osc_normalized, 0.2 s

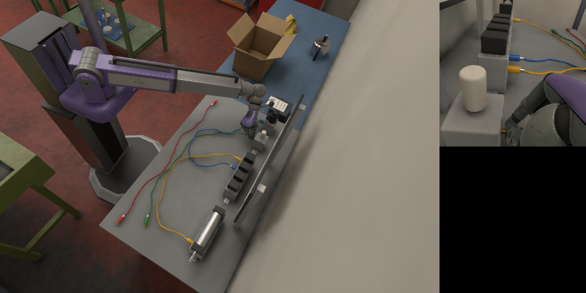R 789 194 66, 48 -21 -85, -38 -93 1, 0, tips 13 51 116, 16 59 122, 7 33 71, -8 30 65, -17 31 58. Base. Camera 811 -567 1126, -13 50 -86, 91 40 10

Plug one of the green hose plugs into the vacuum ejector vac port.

[-0.012, -0.005, 0.017, 0.000, 0.000, 0.000, 1.00, -0.010, -0.139, 0.045, -0.022, 0.130, 0.037, 0.000, -0.001, 0.045, -0.005, 0.006, 0.045, -0.008, 0.009, 0.051, 0.000, 0.000, 0.000]
